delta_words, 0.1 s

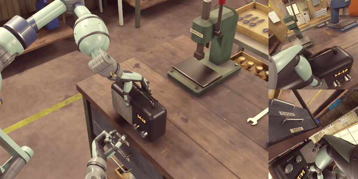R -62 889 786, 70 -24 67, -59 33 74, 26, tips 15 19 125, 15 75 125, 6 44 73, -10 40 65. L 10 814 905, 18 97 -17, -79 4 -61, 84, tips 16 -2 124, 21 -105 125, 4 -97 126, -13 -97 122. Camera 1775, 0 65 76, 100 0 0

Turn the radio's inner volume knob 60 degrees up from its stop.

R right 0 tipaway 0 open 1t500500500i500500500m500500500r500500501 L left 2 down 1 tipaway 0 close 15t499462495i499515504m501515500r501506500
